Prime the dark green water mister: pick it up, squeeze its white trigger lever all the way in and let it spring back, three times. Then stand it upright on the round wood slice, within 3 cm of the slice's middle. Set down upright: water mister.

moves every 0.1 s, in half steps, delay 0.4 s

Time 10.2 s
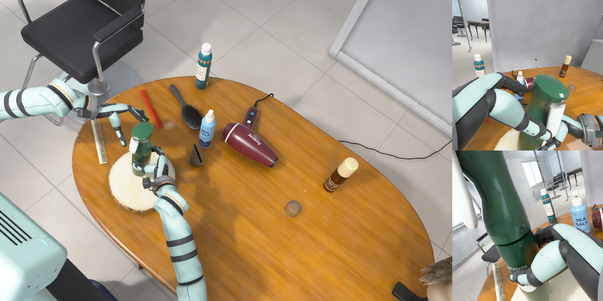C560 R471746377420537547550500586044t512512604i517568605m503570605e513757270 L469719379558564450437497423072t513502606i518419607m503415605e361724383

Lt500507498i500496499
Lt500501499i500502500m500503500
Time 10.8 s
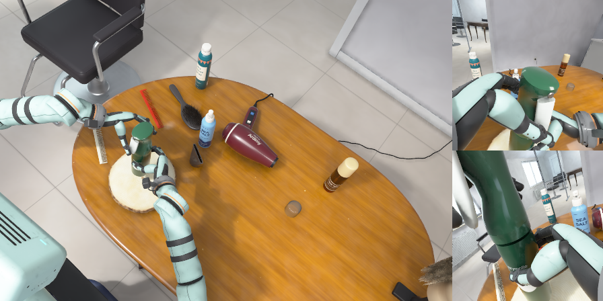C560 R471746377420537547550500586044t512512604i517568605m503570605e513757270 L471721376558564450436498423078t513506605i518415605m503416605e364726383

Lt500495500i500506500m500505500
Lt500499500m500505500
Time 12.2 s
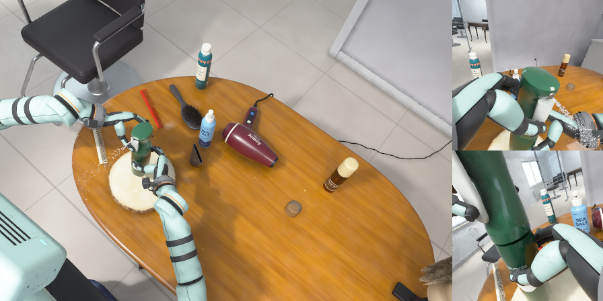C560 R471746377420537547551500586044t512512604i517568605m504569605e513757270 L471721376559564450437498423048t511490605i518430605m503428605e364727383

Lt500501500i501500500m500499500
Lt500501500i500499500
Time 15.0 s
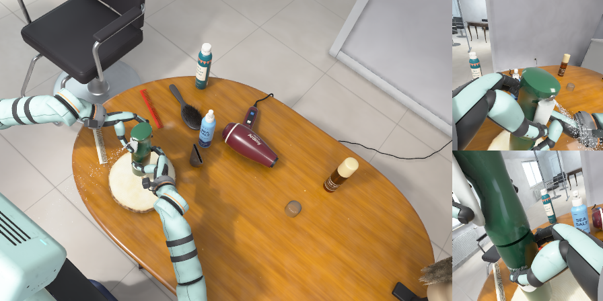C560 R470746377420537547550500586044t512512604i517568605m504569605e513757270 L471721376558564450437498423049t511492605i518431605m503429605e364726383

Lt504477496i500518497m501510498
Lt501491500i500507500m500504500
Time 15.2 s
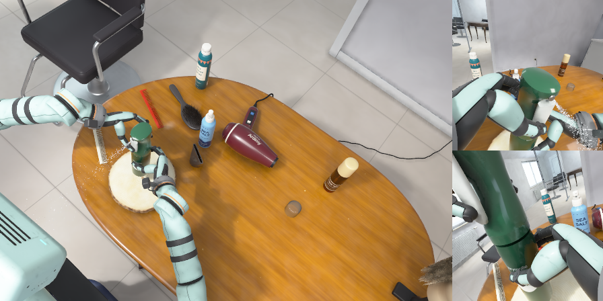C560 R471746377420537547550500586044t512512604i517568605m503569605e513757270 L471721376559564450437498423048t511491605i518432605m503430605e364727383

Lt500500501i500499500m500499500
Lt500501500i499498500m499498500
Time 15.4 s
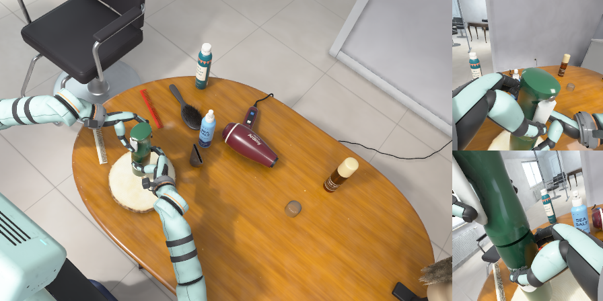C560 R470746377420537547550500586044t512512604i517568605m503569605e513757270 L471721376559564450437498423048t511492605i517433605m503430605e364727383

Lt500499500i499498500m500498500
Lt499498500i500499500m500499500
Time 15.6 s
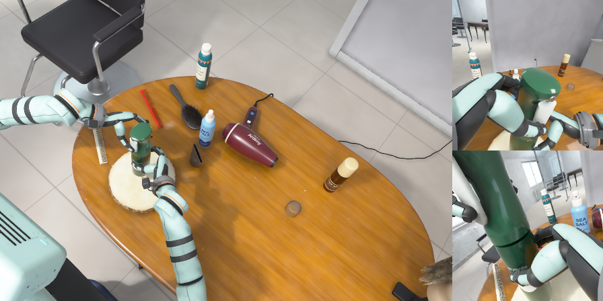C560 R470746377420537547550500586044t512512604i517568605m503569605e513757270 L471721376559564450437498423048t511492605i518433605m504430605e364727383

Lt499500500i500496500m500497500
Lt500504500i500491500m500492500
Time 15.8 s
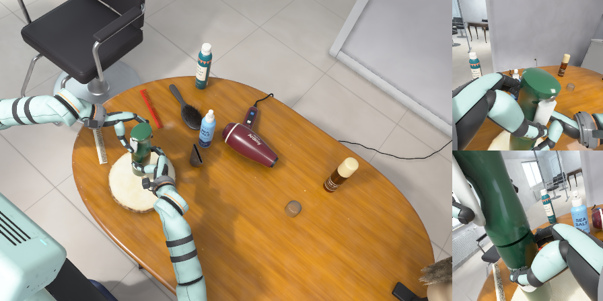C560 R471746377420537547551500586044t512512604i517568605m503569605e513757270 L471721376559564450437498423055t511497605i518430605m503428605e364727383

Li500490500m501492500
Lt500503500i500495500m501496500
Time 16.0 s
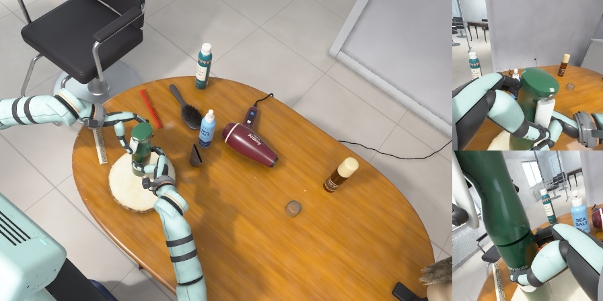C560 R471746377420537547550500586044t512512604i517568605m503570605e513757270 L471721376558564450436498423059t512499604i517428605m503426605e364726383

Lt501500500
hold
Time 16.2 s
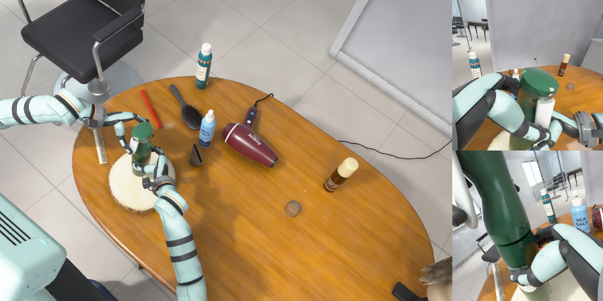C560 R471746377420537547550500586044t512512604i517568605m503570605e513757270 L471721376558564450436498423062t512500604i517426605m503425605e364726383

Li500501500m500501500
Lt500499500
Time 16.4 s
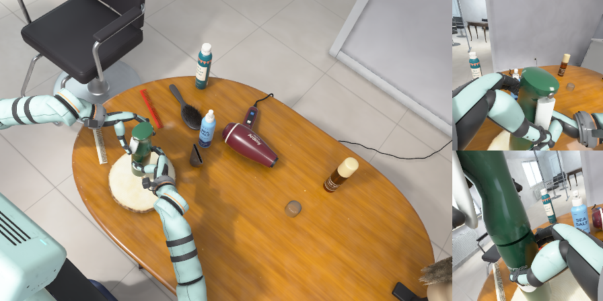C560 R471746377420537547550500586044t512512604i517568605m503569605e513757270 L471721376558564450437498423071t512502604i517419605m503419605e364726383

hold
Lt500498500i500502500m500502500
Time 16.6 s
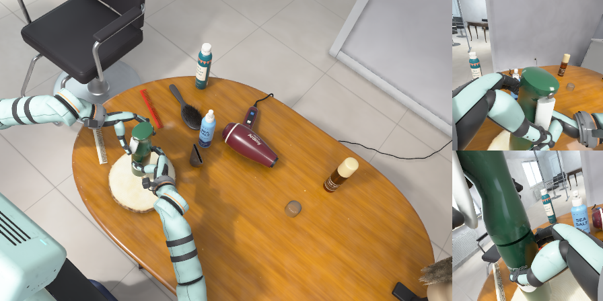C560 R471746377420537547550500586044t512512604i517568605m503569605e513757270 L471721376558564450437498423071t512503604i517419605m504419605e364726383

Lt500495500i500505500m500505500
Lm500505500
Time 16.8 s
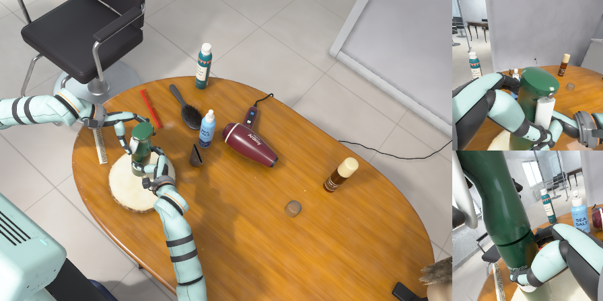C560 R471746377420537547550500586044t512512604i517568605m503569605e513757270 L471721376558564450436498423070t513502604i517420605m504419605e364726383

Lt499500500i500505500m500505500
Lt500501500i500505500m500505500
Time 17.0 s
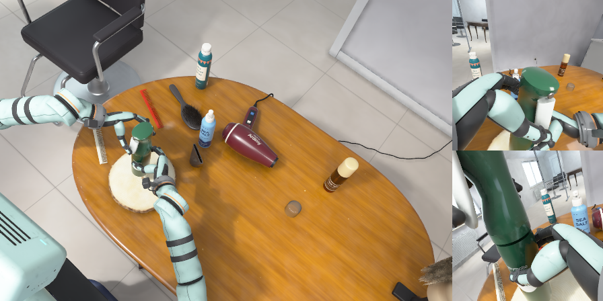C560 R471746377420537547550500586044t512512604i517568605m503569605e513757270 L471721376558564450436498423069t513502604i517420605m504420605e364726383

Lm499500500
Li500505500m500499500
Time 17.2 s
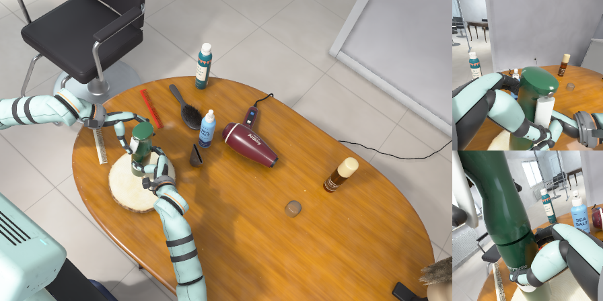C560 R471746377420537547550500586044t513512604i517568605m503569605e513757270 L471721376558564450436498423064t513499604i517423605m504422605e364726383

Lt500494501i500502500m500502500
Lt500481500i500509499m500507499
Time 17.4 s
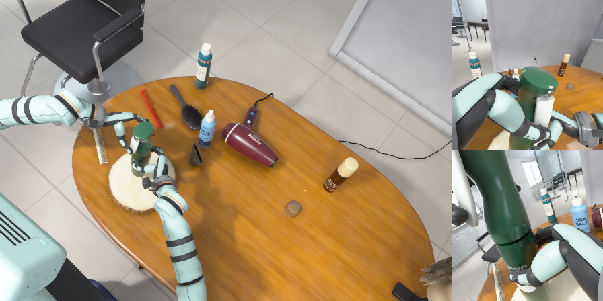C560 R471746377420537547550500586044t513512604i517568605m503569605e513757270 L471721376558564450436498423062t513500604i517425605m504424605e364726383

Lt501469498i500516499m500511499
Lt502468496i500519498m500511499
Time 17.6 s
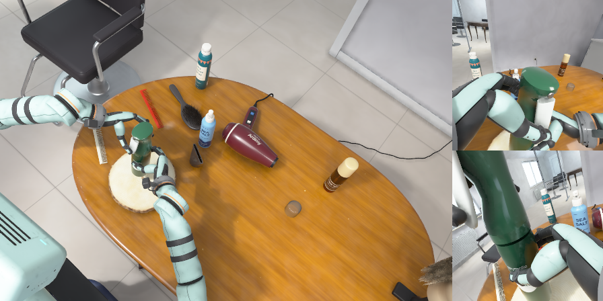C560 R471746377420537547550500586044t513512604i517568605m503569605e513757270 L471721376558564450437498423062t513501604i517427605m503425605e364726383

Lt503471495i499521497m500513498
Lt504474494i499523495m500514497
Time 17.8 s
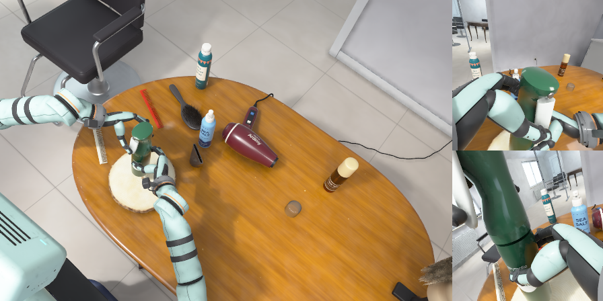C560 R471746377420537547550500586044t512512604i517568605m503569605e513757270 L471721376558564450437498423061t513500605i517428605m504425605e364726383

hold
Li499522496m500514498
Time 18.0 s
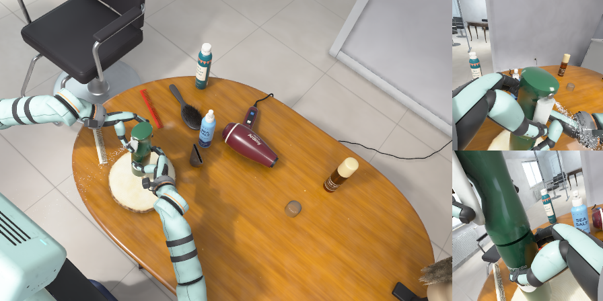C560 R470746377420537547550500586044t512512604i517568605m503569605e513757270 L471721376558564450437498423049t511491605i518430605m503428605e364726383

Lt503477497i499517498m500510499
Lt501491500i500506500m500503500
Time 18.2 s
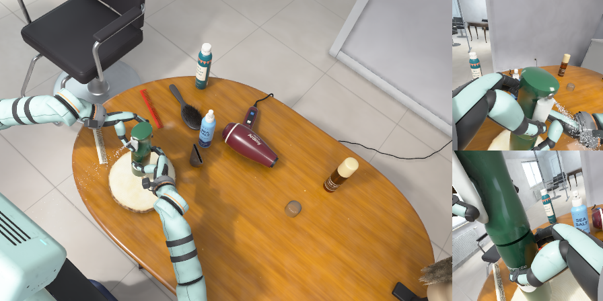C560 R471746377420537547550500586044t513512604i517568605m503569605e513757270 L471721376559564450437498423048t511490605i518431605m503428605e364727383

Lt500499500i500499500m500499500
Lt500501500i500498500m500498500
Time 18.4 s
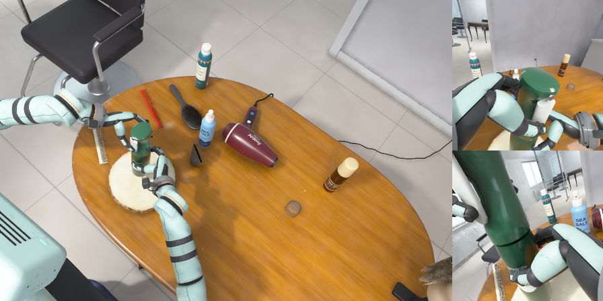C560 R470746377420537547550500586044t512512604i517568605m503569605e513757270 L471721376559564450437498423048t511491605i518432605m503430604e364727383

Li500498500m500498500
Lt500498500i500499500m500499500
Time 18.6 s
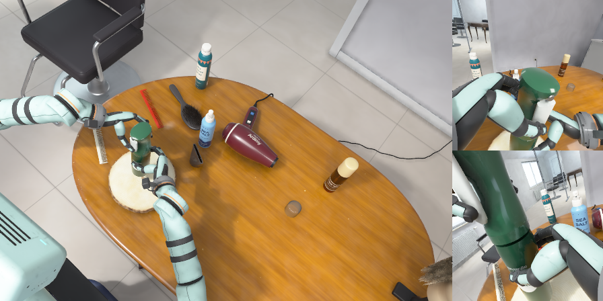C560 R470746377420537547551500586044t512512604i517568605m503569605e513757270 L471721376559564451437498423048t511492605i517432605m503430605e364727383

Lt499500500i500496500m500497500
Lt500506500i500489500m501490500
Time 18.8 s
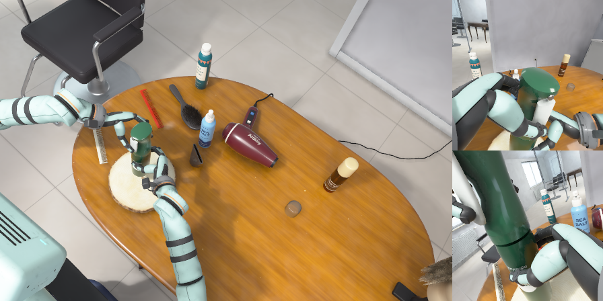C560 R471746377420537547551500586044t512512604i517568605m503569605e513757270 L471721376559564450437498423054t511495605i518429605m503427605e364727383

Lt500507500i500488500m501489500
Lt500507500i500493500m501493500
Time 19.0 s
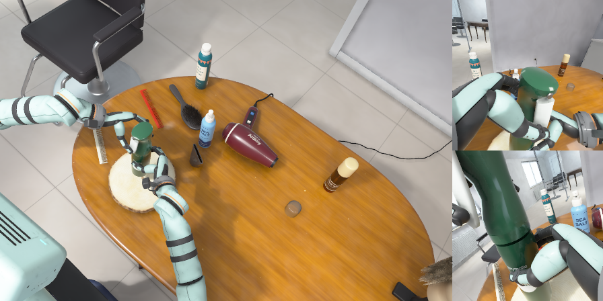C560 R471746377420537547551500586044t512512604i517568605m503569605e513757270 L471721376558564450437498423059t512498605i518427605m503425605e364726383

Lt501502500i500500499m500499500
L494490503t501499500i500503500m500502500
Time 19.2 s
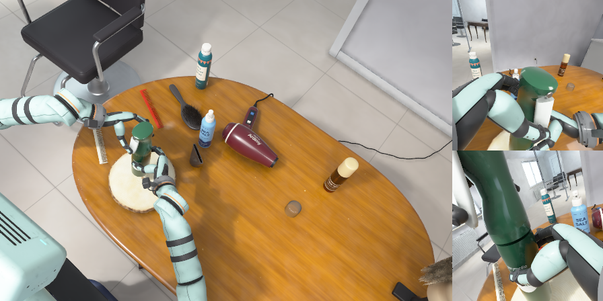C560 R471746377420537547550500586044t512512604i517568605m503569605e513757270 L471721376558564450437498423062t512499604i518425605m503424605e364726383

L483480511
L470464521
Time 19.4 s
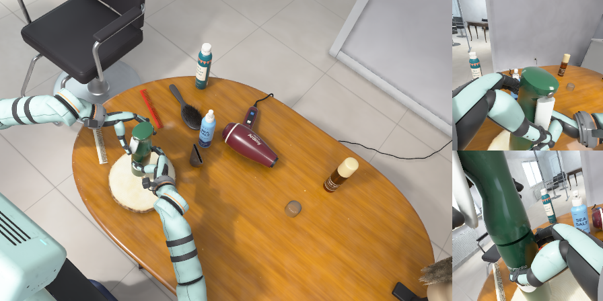C560 R471746377420537547550500586044t512512604i517568605m503569605e513757270 L471721376558564450437498423076t512504605i518415605m504416605e364726383

L461450531
L457442534
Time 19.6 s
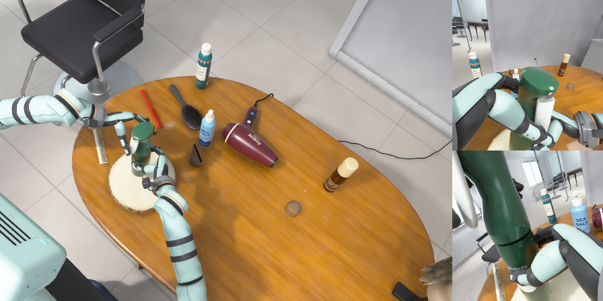C560 R471746377420537547550500586044t512512604i517568605m503569605e513757270 L471721376558564450436498423077t512506605i518417605m504416605e364726383

L457440532e476468500
R500504496498500496500 L464444527e484474499
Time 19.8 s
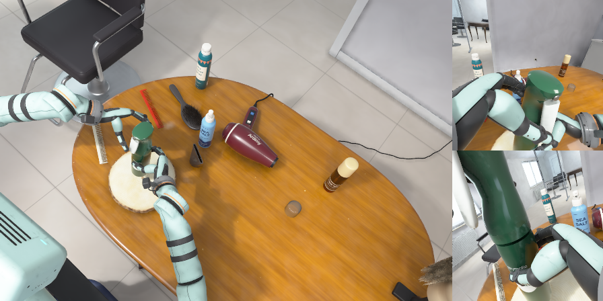C560 R471746377420537547550500586044t512512604i517568605m503569605e513757270 L469719378558564450437498423074t513504605i518418605m504417605e362725383

R498514498497500494500 L472452522
R498528498497500492500 L481464514
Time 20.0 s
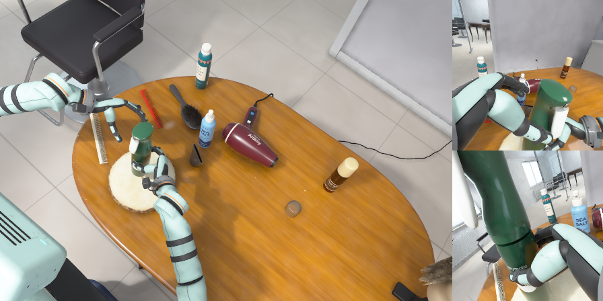C560 R471746377420537547550500586044t512512604i517568605m503569605e513757270 L464713382559564450437498423074t513504605i518418605m504417605e358721383

R498542498497500492500 L487476507
R498540498 L494486501
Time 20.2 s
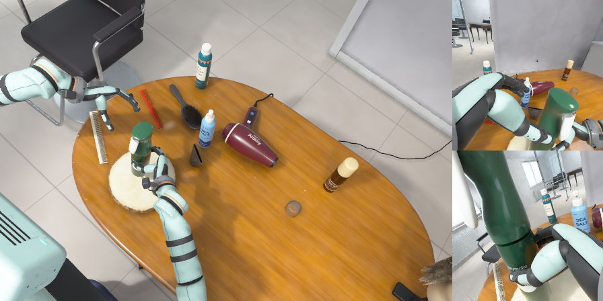C560 R470746377420538547550500586044t512512604i517568605m503569605e513757270 L459707386559564450437498423074t513504604i518418605m504417605e355717383

R500534498498500498500
R500524496t503538487
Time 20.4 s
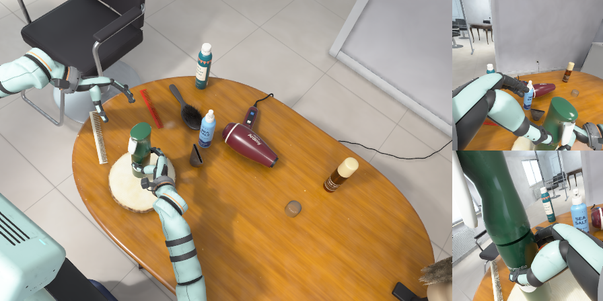C560 R470749377421541546550500586044t512512604i517568605m503569605e513756270 L456702389559564450437498423074t513504604i518418605m504417605e353714382

R498514496 L500496496
R498506496
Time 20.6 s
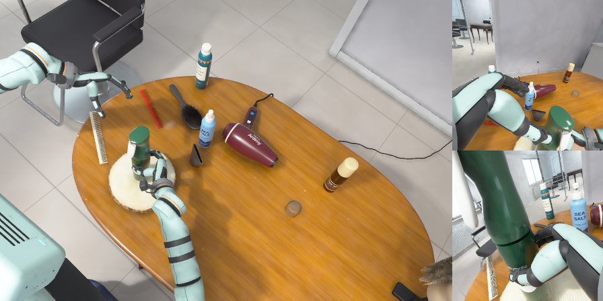C560 R470754378422543546550499586044t512512604i517568605m503569605e512757269 L455700390559564450436498423074t513504604i518418605m504417605e353712382

hold
hold
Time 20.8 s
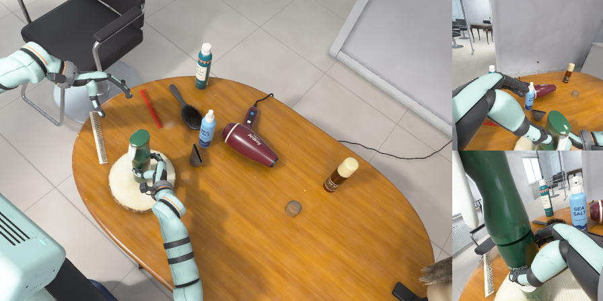C560 R470758378423544545550500586044t512512604i517568605m503569605e511759268 L455700390558564450436498423074t513504604i518418605m504417605e352712382

hold
hold
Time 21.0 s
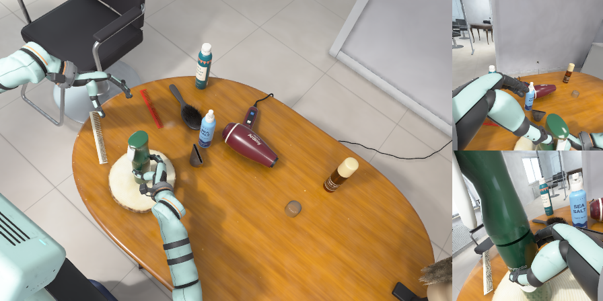C560 R470760378422544545550499586044t512512604i517568605m503569605e511759268 L455700390558564450436498423074t513504604i518418605m504417605e352712382

R500496498
hold
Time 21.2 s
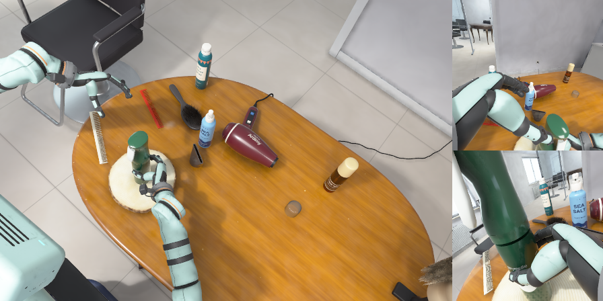C560 R470760377422544545550499586044t512512604i517568605m503569605e511759268 L455700390559564450437498423074t513504604i518418605m504417605e352712382

hold
hold
